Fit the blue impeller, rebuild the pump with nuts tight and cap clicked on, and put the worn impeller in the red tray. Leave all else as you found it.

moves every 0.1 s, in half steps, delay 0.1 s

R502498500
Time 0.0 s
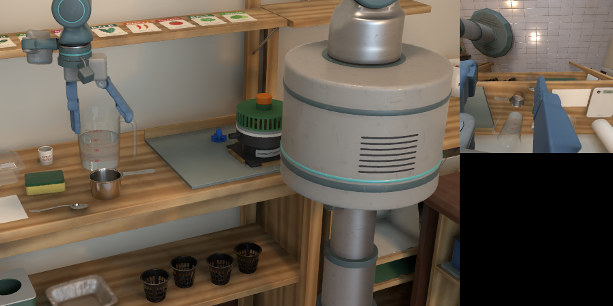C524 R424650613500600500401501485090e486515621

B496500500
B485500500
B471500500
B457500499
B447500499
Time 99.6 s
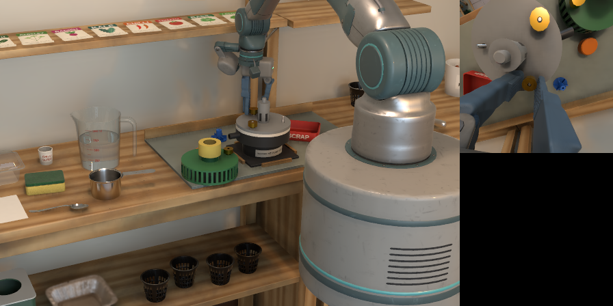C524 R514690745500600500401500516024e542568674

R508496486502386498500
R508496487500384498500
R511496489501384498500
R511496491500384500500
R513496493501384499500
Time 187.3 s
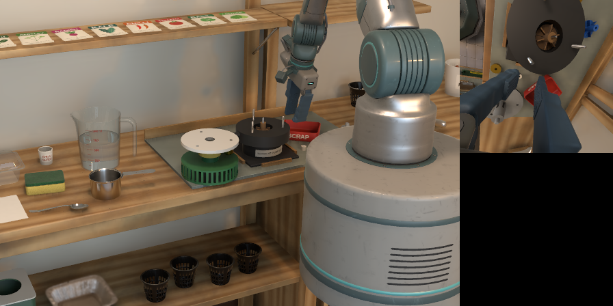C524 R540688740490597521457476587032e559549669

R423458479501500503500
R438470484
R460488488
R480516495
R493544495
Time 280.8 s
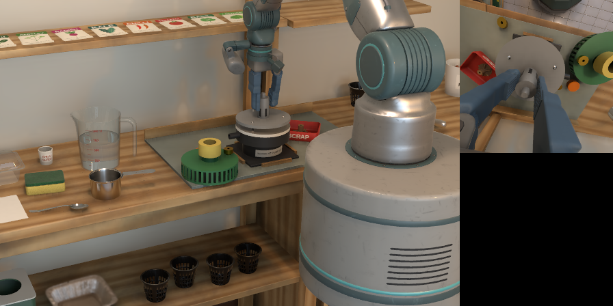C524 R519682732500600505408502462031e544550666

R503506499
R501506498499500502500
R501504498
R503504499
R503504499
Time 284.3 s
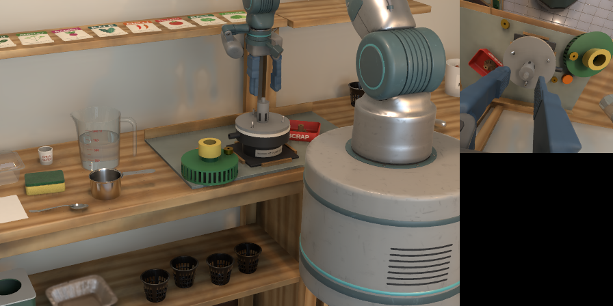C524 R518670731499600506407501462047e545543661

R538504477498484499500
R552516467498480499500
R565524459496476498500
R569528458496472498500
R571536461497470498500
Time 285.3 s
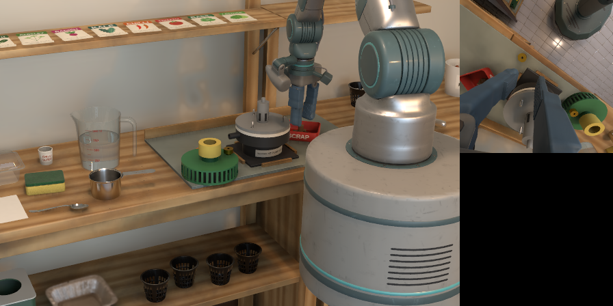C524 R546690718499600501431500427034e558543665

R539578508500482497500
R534568506500484497500
R522546503500488500500
R514524502500494500500
R507508500
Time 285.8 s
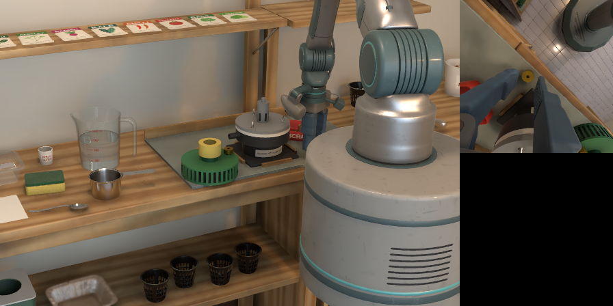C524 R554707720499600499442499418034e561558675

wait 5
R499498498
hold
R499498498
hold
hold
hold
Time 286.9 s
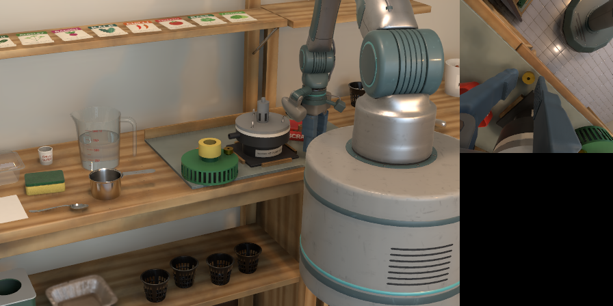C524 R555708720500600500442500418034e562559676

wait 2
R499506498
R499516498500498500500
R499524498
R499526498
R499520498
R501512497
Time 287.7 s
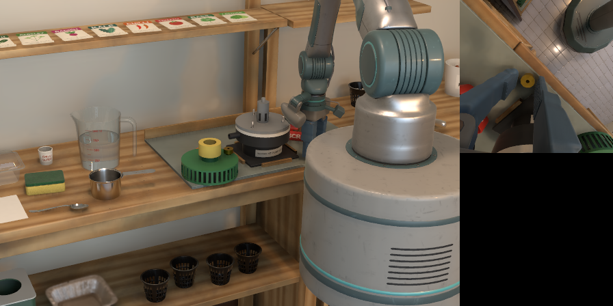C524 R554713720500600499443499418034e561563678

R503502501
R504498502
hold
R503498501
R502498499502500499484
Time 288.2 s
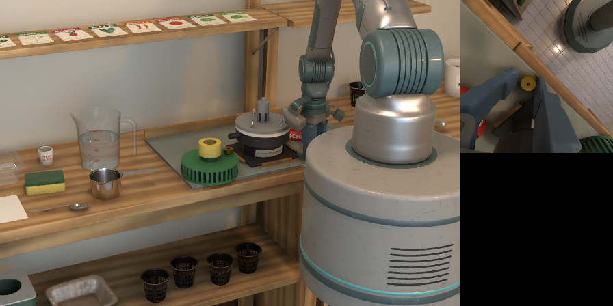C524 R555714721500600500443500418034e561565678

hold
hold
hold
hold
hold
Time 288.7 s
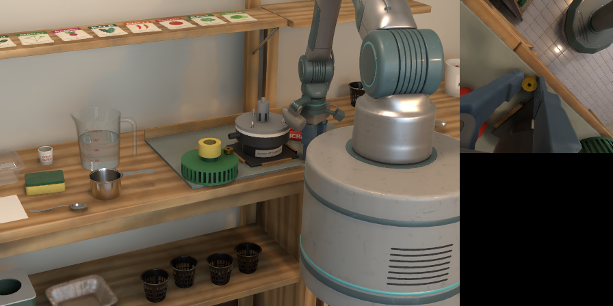C524 R555714721500600500443500418024e561565678

R499492498
R499484498
R502470499
R501458497
R495456496500504500500
R487460492500510500500
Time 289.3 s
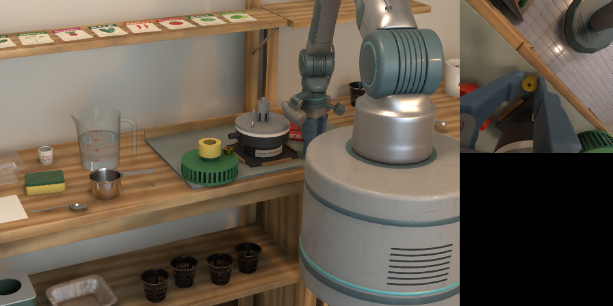C524 R555709721500600500443500418024e561560677

R475456488498518501500
R464448484498526501500
R457440478500532500500
R452436476500536500500
R445436479500538500500
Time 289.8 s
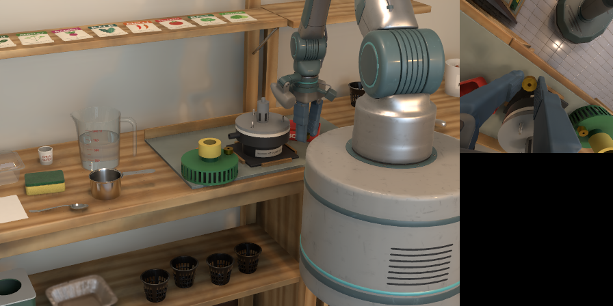C524 R547697718500600500429500430024e557550670

R440440487499538502500
R433450500499538502500
R428458513499538502500
R424468523499534502500
R427474526499532502500
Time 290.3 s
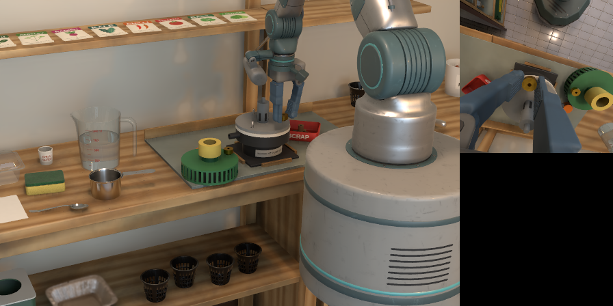C524 R531683716500600500409500459024e549542662

R431484525500530500500
R438492523500528500500
R454504517502520500500
R473516511502512502500
R491518505
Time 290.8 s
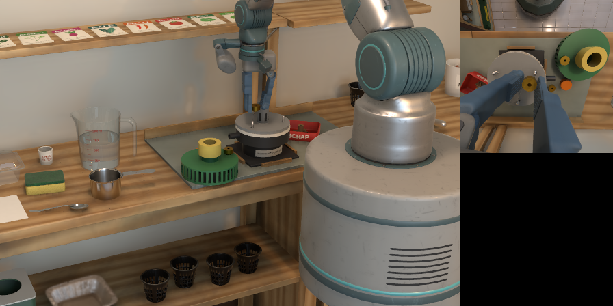C524 R514680723501600500401501484024e541548662

R500512500
R502502498
hold
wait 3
R504498499
R506498499
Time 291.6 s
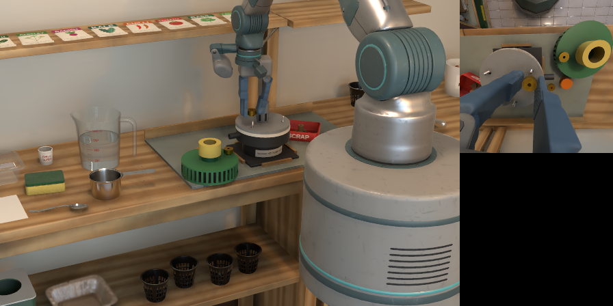C524 R512684724500600500401500486024e540550664

hold
hold
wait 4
R503496496
R503498492
R504500486502500502500
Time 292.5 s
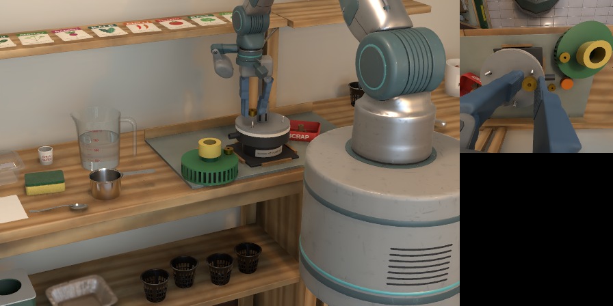C524 R513684724500600500401500486024e540550664

R504500486
R504500488
R503504492
R503506496
R502508498
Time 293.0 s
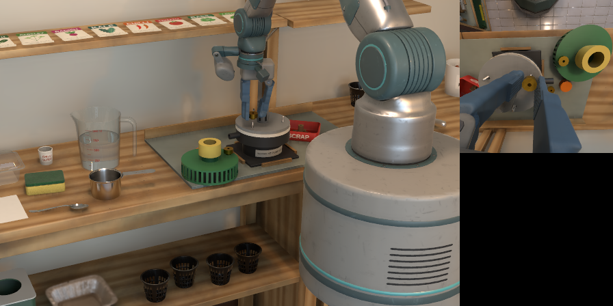C524 R513685721499600501401499486024e540549663

R502506498
R502506498
R502506498
R502508498
R502508498
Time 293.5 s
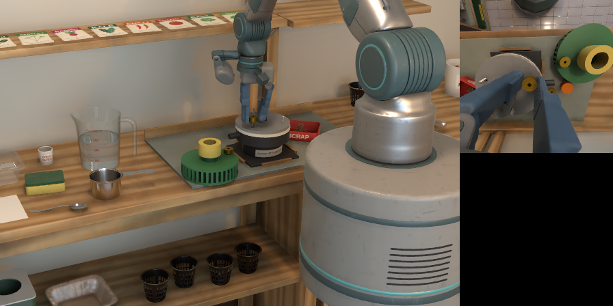C524 R513688721499600501401499486024e540551664

R502508498
R502506498
R502506498
R502504498
R502502498
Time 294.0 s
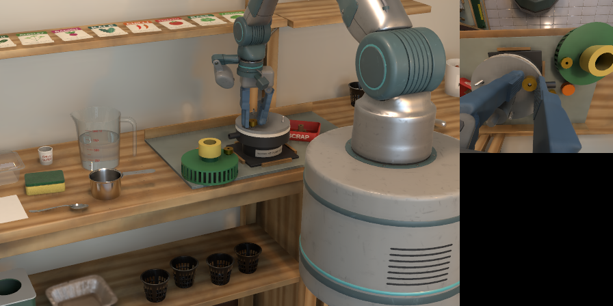C524 R513690721499600501401499486024e539552665

hold
hold
R502500502498548500500
R503498506498594498500
R506498508498616498500
R508498509498618500500
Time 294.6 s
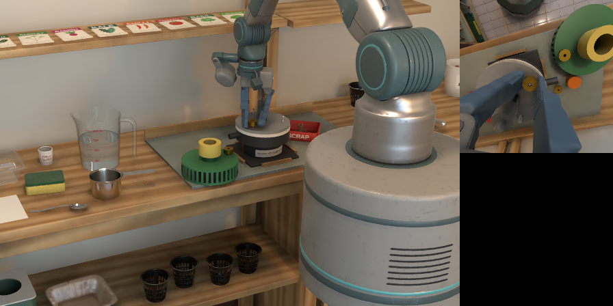C524 R513690722500600500402500518023e539553666

R509498507498618501500
R511498505500616500500
R511498502500616500500
R513498501500616500500
R513498498498616499500
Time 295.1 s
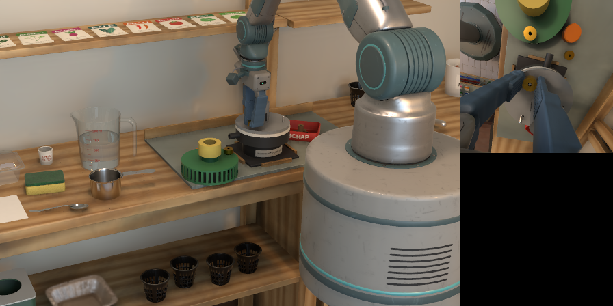C524 R515690724499600500469500595023e541554667

R513498495498616500500
R511498493498616500500
R510498492498610501500
R508498493500570500500
R503498497500526500500
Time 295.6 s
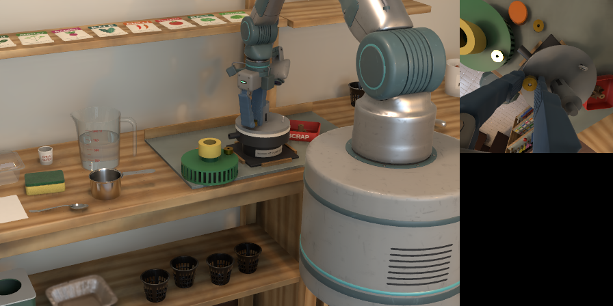C524 R518690724500600500559500580023e542553667

R501498499
hold
R501498499500500500510
hold
hold
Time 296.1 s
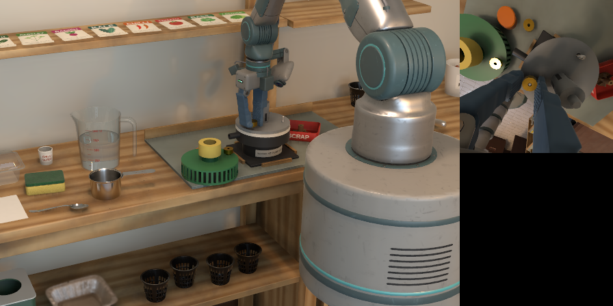C524 R518690723500600500575500566032e542553667

hold
R501498499500492500500
R497496503500452500500
R495496509500410500500
R491496508500388500500
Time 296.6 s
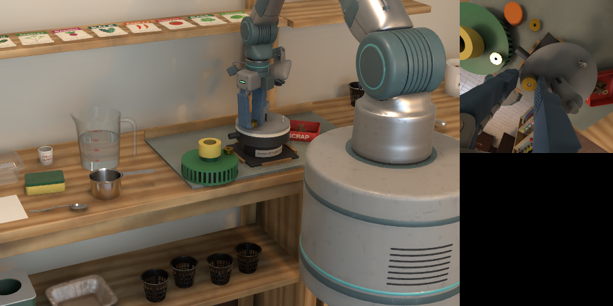C524 R518690724500600500558500582033e542553667

R490498503500384500500
R487498500500384500500
R486496499502384500500
R487498494500384500500
R489496488500384500500
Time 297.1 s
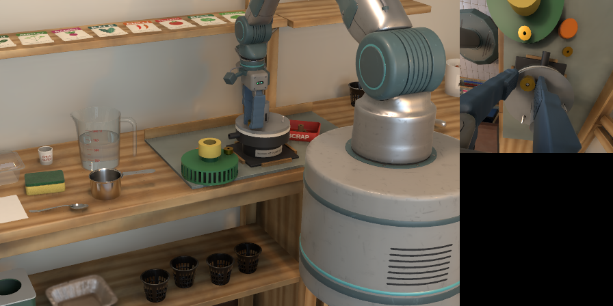C524 R514690725501600500457500590033e540555667

R492496486500384500500
R495496485501384501500
R497498485501384502500
R500498485500390500496
R504498489500430500500
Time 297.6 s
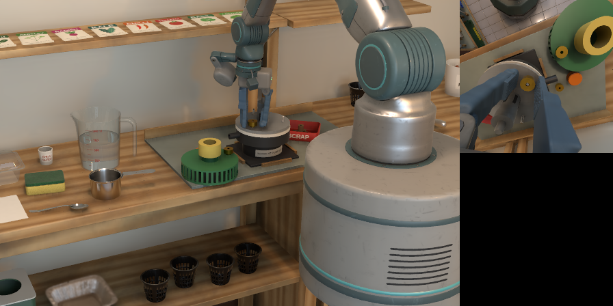C524 R512690722500600500400500507033e538553665

R506496496500474500485
hold
hold
hold
R502496500500508500500
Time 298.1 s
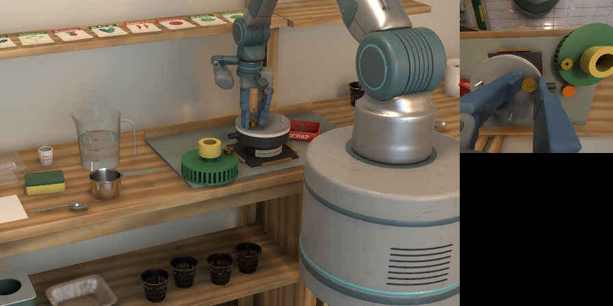C524 R513691721500600500401500486024e539553665

R501496504500548500500
R503496508500592500500
R504496510500612500500
R508496509500616500500
R509496507500616500500
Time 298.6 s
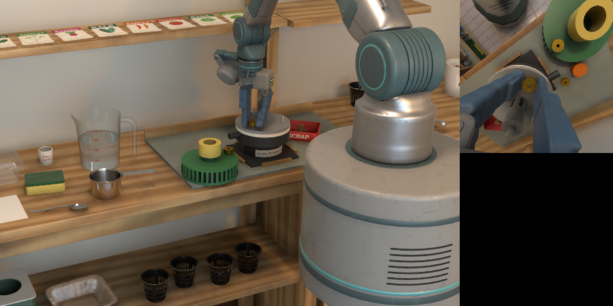C524 R513691723500600500413500549023e539554666

R512496506500616500500
R513496504500616500500
R513496501500616500500
R513496498500616500500
R515496495500616500500
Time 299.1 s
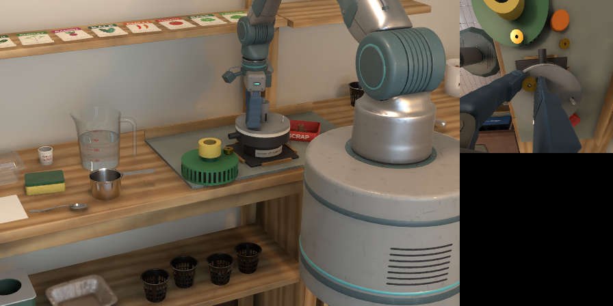C524 R515691724500600500490500599023e541554667

R513496493498616500500
R512496492498610501510
R508496493500570500500
R504496496500526500500
hold
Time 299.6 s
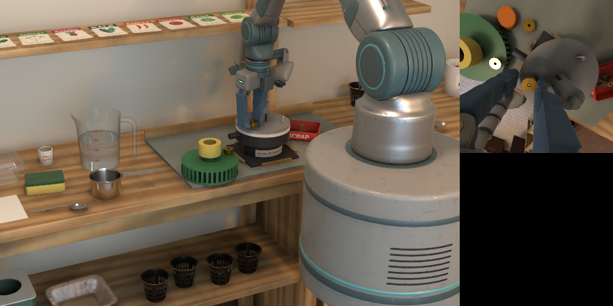C524 R518691724500600501575500566033e542553667

R500496497498492499500
R497496503498452499500
R495498509500408500500
R491498508501386502500
R490498503500384500500
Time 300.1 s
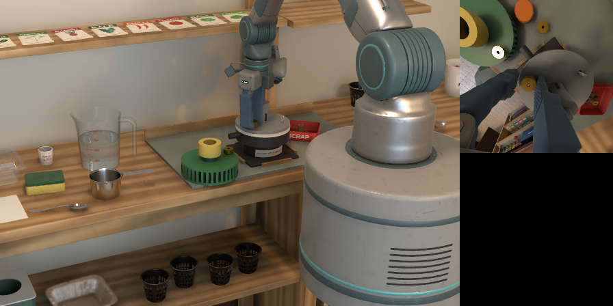C524 R517691725500600500540500592033e541554667

R487496500500384500500
R486496499502384500500
R487498494500384500500
R489498488500384500500
R492496486500382500500
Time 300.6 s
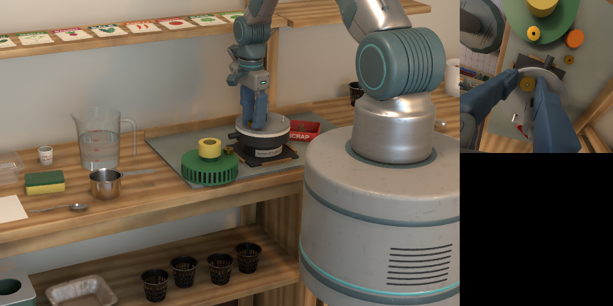C524 R513691725501600500439500580033e539555667

R495496485501382501500
R497496485501384502500
R500498485500392500496
R504498489500432500500
R506498496500474500485
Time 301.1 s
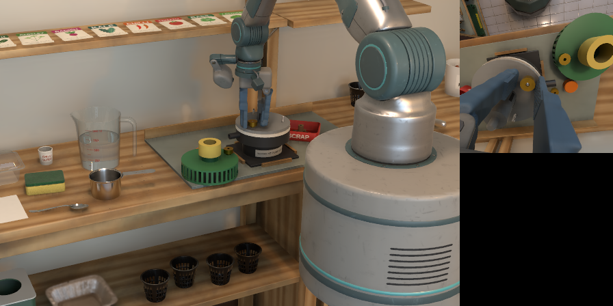C524 R512691721500600500400500490033e538553665

hold
hold
R502496498
hold
hold
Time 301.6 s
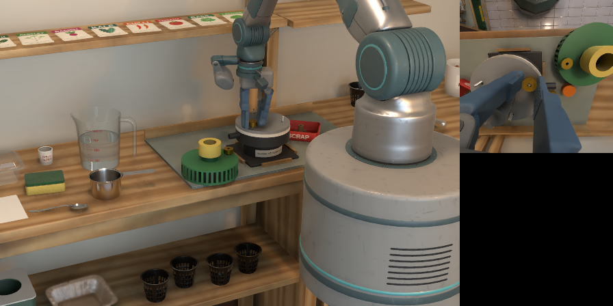C524 R513691721500600500401500486023e539553665

R500496498500508500500
R502496502500548500500
R503496506500590500500
R506496510500612500500
R508496509500616500500
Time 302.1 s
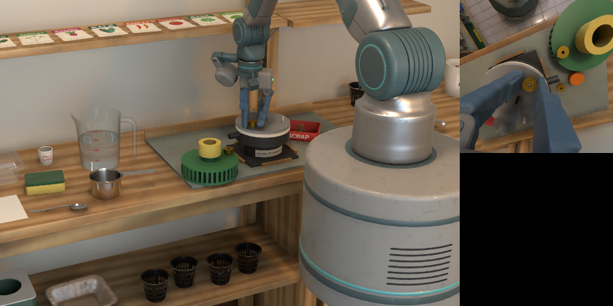C524 R513691722500600500404500529023e539553666

R509496507500616500500
R511496505500616500500
R513496504500616500500
R513496501500616500500
R513496498500616500500
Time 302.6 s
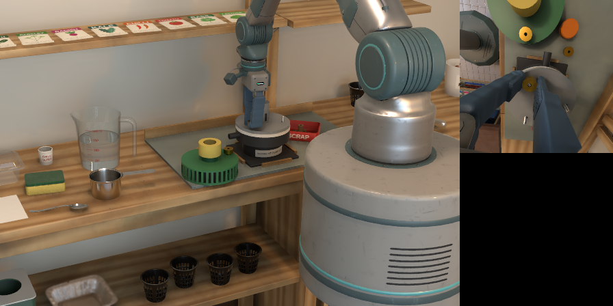C524 R515691724500600500479500598023e540554667

R513496495500616500500
R513496493500618502500
R510496492500610500500
R508496493498570501500
hold
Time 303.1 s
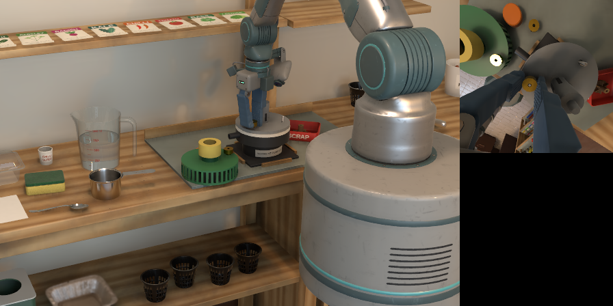C524 R518691724500600501572499570023e542553667

hold
hold
R501496499500500500510
hold
hold
hold
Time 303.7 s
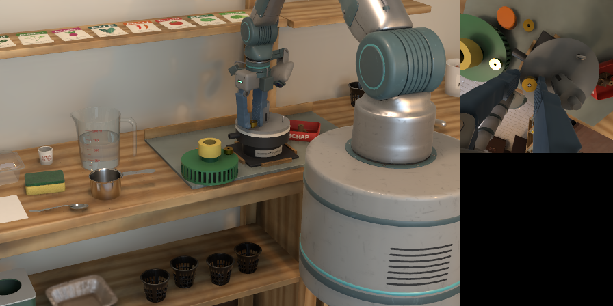C524 R518691724500600501575500566033e542553667

R500498500500474500500
R498498506500430500500
R494498508500396500500
R490498507500384500500
R487498501500384500500
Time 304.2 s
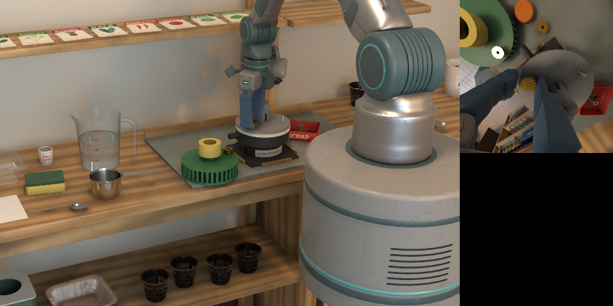C524 R517691725500600500540500592033e541554667

R485496499502384500500
R486496498500382500500
R490496491500382500500
R491496487500384500500
R494496485502384501500
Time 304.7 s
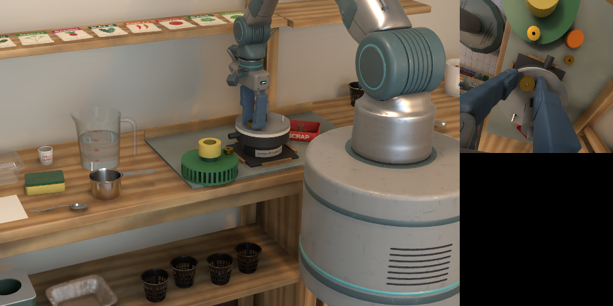C524 R513691725500600500439500579033e539555667

R496498485501384502500
R499498485500384500500
R502498485500410500496
R506496492500454500500
R508496499500488500485
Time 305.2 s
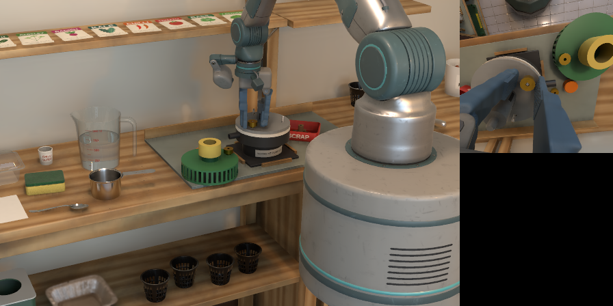C524 R512691721500600500400500491033e538553665

hold
R502498498
hold
R502498500500526500500
R503498507500570500500
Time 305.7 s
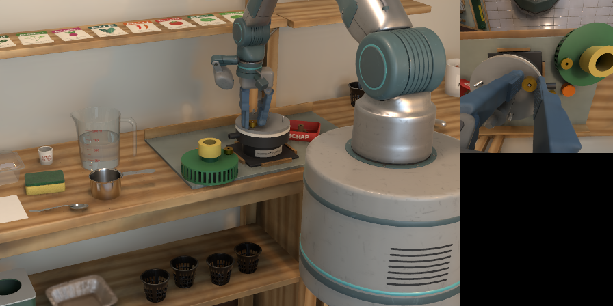C524 R513691721500600500401500486024e539553665

R505498508500604500500
R507498509500616500500
R509498508500616500500
R511498508500616500500
R512498505500616500500
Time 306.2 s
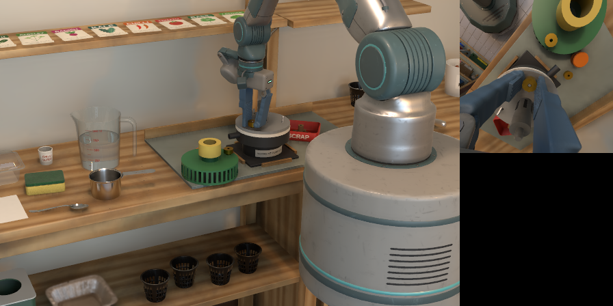C524 R513691723500600500425500566023e539554666

R513498502500616500500
R513498499500616500500
R515498497500616500500
R514498494498616500500
R513498493498616500500
